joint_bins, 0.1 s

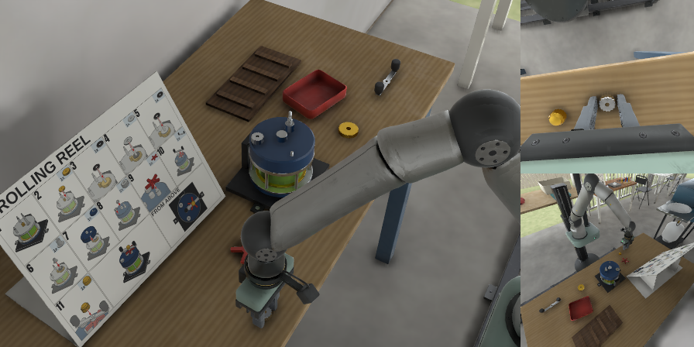R joints -23 32 5 103 -4 45 34, 495 235 12, 0 0 -100, 6 100 0, 32. Torso joints 433. Camera 195 784 1056, 34 -59 -74, -87 -50 1

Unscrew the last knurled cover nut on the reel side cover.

128 125 128 127 128 131 128 74 128
